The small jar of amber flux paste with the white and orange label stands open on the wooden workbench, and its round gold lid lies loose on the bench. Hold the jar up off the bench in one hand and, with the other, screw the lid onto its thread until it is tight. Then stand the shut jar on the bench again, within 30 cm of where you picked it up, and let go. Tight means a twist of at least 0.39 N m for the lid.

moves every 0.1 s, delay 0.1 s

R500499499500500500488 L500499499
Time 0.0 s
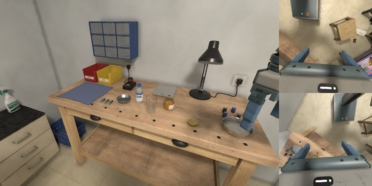C528 R577556317500600500408500462110e651534278 L376594282500600500408500462110e377481212

R497499502499501502500 L500500499502499498500
R491500508497503506500 L499501498504497496500
R482502520494508513500 L498505498509493491500
R471503533491514521500 L498508499513490485500
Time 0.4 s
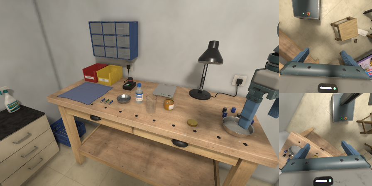C528 R575556320495600497407494465098e650532278 L375595282504600504409505459110e373485208

R464505546488519527500 L499512501517487480500
R462506555486522530500 L501514505520485477500
R464508558486523530500 L504514509520485476500
R468509557486523529500 L507513512519486477500
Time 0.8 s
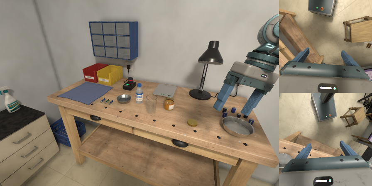C528 R565558333468594488407467484098e649532283 L375598283521595522418530451110e360502192

R472510555487523528500 L508511515517487477500
R474513557486525529500 L510512520517486476500
R474514558485526531500 L511512525517485474500
R478513550486523528500 L509511524514487477500e497617485
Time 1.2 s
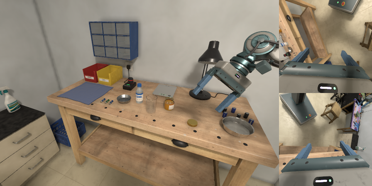C528 R556562351438577486422439514098e648535290 L378602288539581544437558449110e349537176

R484509537489518522500 L506508521510491482500
R489506526493513516500 L504506517506494487500
R492504519495511513500 L504505514505495489500
R493504517495510511500 L504505513504495490500
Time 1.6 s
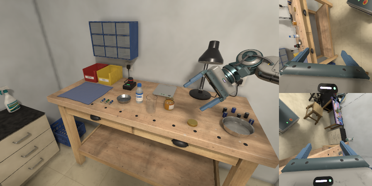C528 R550565363419559492443426536098e648542294 L380605295549566557456575450110e348573173

R494504516495509511500 L503505513504495490500
R493504518494510513500 L503505517504495489500
R491505525492514518500 L504509527504493485500
R489506532490519524500 L507513538504491480500
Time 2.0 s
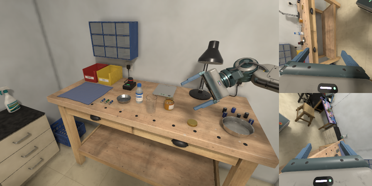C528 R548567369412547497457422546098e647546296 L380607300553558562468581452110e351589176

R489508541488524529500e501531504 L510517550503490476500
R491508546487528533500e499526503 L514520559501490473500
R497509549486531534500e500528500 L517521564499491473500e558586577
R503509549485534534500 L519522566497493473500
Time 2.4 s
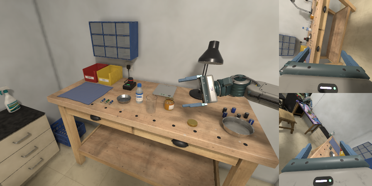C528 R544570381403518516496422562098e648557297 L383613315559541570495588452110e363619191

R508511548485535533500 L520522566496494474500
R512511547484536532500 L520521566495494475500
R512510539486531526500 L518517556495495480500
R509507527489524519500 L513512541496496486500
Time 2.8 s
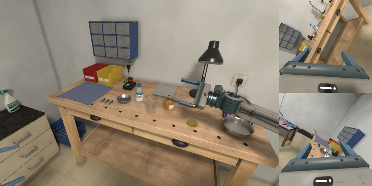C528 R546573397414491551546440566098e646575295 L389620337564527572523583449110e380639215

R506504517493517512500 L508508526497498491500
R504501510495513509500 L505506518498498493500
R504501508495511508500 L504505516498498494500
R505503509495510507500 L504505517498498494500
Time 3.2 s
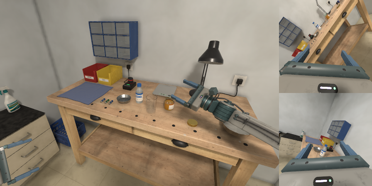C528 R548575404428484567566454560098e643591295 L392623346565522573534578447110e389643227

R505505509494510506500 L504504518498498494500
R507505512493513508500 L506505522498498492500
R510507519489521513500 L508510535496497488500
R514511526483529518500 L512515549495495483500
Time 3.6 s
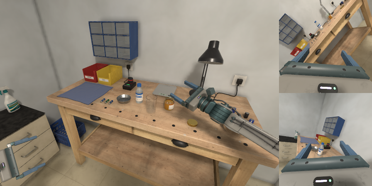C528 R549577408438484577576464554098e640598295 L393625353565519574541574446110e393644233

R516515530478534521500 L513518561493493480500
R516519531474536521500 L514520567492492478500
R514520529471535521500 L514520568491492478500
R511520527469534521500 L514519568490491478500
